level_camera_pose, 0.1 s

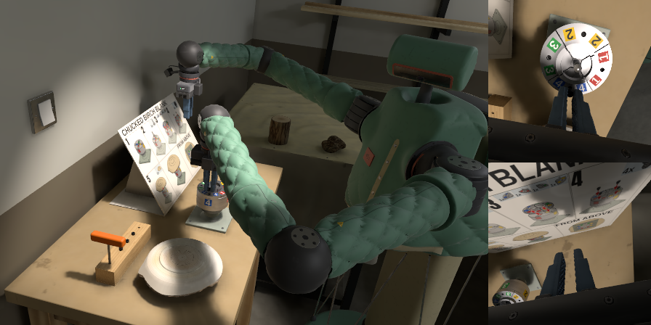R -151 498 1332, 0 100 0, 24 0 97, 14. L -42 599 1014, 0 100 0, 97 0 -23, 9. Camera 739, 4 45 89, 100 -10 0
R462624583500600500524500597014 L489650504500600500597500477009

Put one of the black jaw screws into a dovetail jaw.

L489652504500600500597500477000
